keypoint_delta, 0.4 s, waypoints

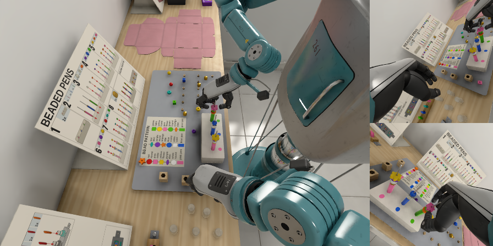R 89 540 412, 0 100 0, -100 0 1, 18, tips 17 24 106, 17 70 108, 7 43 74. L 50 448 116, 0 100 0, 85 0 -53, 20, tips 15 -29 125, 24 -64 125, 7 -65 126. Base. Camera 660, -1 84 55, 100 1 0

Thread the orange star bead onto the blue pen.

R499470500496501501505501501t500500500i500500500m500500500 L478514519506501492493501506t500505500i500495500m499496500
